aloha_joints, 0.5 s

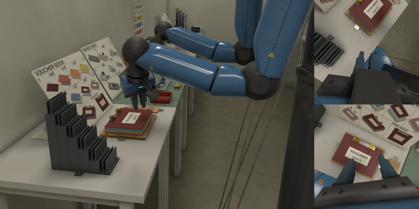R joints 21 -9 117 13 -81 135, 463 -315 191, 50 3 -87, 37 -91 18, 60. L joints -17 5 102 31 -95 -47, 445 -18 194, 0 -53 -85, -94 -28 18, 16. Torso joints 801. Base. Camera 415 933 533, -3 -94 -34, -100 3 0
[-0.304, 0.086, 1.779, 0.536, -1.663, -0.822, 0.17, 0.374, -0.161, 2.047, 0.219, -1.409, 2.354, 0.64, 0.801, 0.000, 0.000, 0.000]

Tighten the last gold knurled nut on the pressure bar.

done
